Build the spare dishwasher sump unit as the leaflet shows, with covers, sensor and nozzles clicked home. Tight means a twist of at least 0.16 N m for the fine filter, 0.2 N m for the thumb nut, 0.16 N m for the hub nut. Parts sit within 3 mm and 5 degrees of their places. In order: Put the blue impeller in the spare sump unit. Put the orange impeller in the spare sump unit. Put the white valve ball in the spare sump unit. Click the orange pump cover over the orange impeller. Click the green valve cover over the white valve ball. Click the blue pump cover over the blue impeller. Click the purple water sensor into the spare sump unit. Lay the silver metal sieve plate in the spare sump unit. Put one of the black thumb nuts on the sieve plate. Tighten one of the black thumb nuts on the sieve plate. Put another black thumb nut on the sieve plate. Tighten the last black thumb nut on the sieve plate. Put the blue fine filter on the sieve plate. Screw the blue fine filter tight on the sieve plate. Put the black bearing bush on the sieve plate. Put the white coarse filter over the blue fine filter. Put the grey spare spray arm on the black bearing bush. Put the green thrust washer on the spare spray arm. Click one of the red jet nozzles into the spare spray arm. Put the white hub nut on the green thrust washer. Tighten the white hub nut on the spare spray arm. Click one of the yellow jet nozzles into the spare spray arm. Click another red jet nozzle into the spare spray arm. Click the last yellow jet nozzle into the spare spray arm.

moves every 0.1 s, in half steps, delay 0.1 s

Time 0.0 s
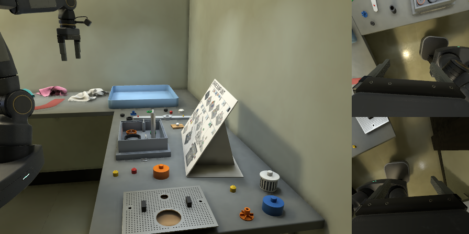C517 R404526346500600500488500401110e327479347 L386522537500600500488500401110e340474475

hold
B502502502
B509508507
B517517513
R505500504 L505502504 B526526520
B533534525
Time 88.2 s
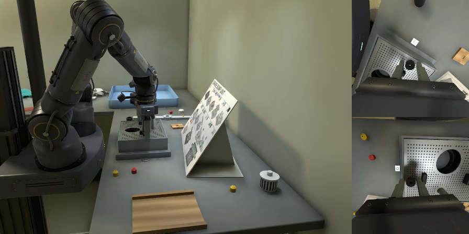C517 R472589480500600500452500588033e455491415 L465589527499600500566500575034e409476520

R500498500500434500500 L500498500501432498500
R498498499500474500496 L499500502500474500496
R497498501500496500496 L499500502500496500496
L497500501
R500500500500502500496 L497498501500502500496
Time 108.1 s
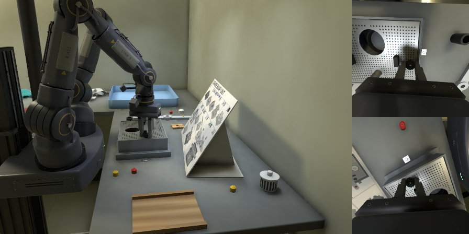C517 R472590480500600500409500542023e425476450 L465590527500600500506500600023e414481560

R501500498500562500500e480504530 L498498499500566500500
R501500498500544500500 L498498499500546500500
R501498498500524500500e486502522 L500498500500526500500
hold
hold
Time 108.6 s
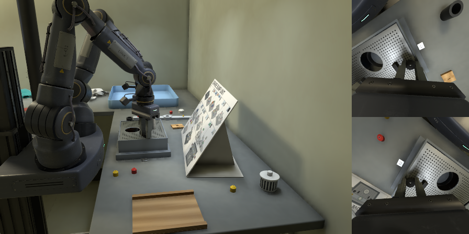C517 R472590480500600500429500570023e421477456 L465590527500600500539501592023e414482561

hold
R501498498498500499510
hold
hold
hold
hold
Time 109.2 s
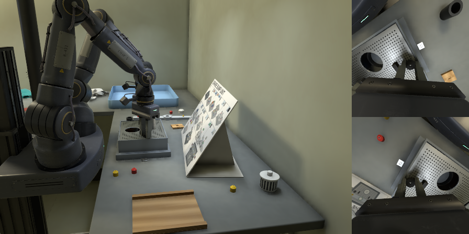C517 R472589480500600500429500570033e421477456 L465590527500600500540501592023e414482561

R498500499
R497500501500474500500
R497500501500430500500
R498498499501396498500
R498498499500386500500
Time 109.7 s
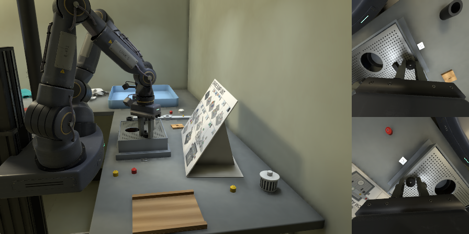C517 R472590480501600500403501524033e424477451 L465590527500600499540501591023e414482561

R498498499500386500500
R498500499500386500500
R498500499500412500467
R498498499500454500500
hold
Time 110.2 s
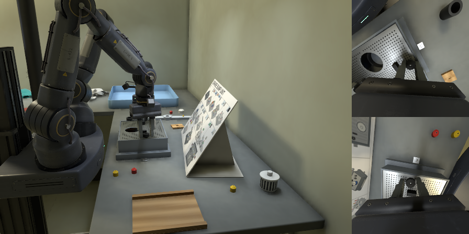C517 R473590480501600500411500454033e429476444 L465590527500600499540501591023e414482561

hold
hold
hold
R500500500500508500500
R500500500500524500500
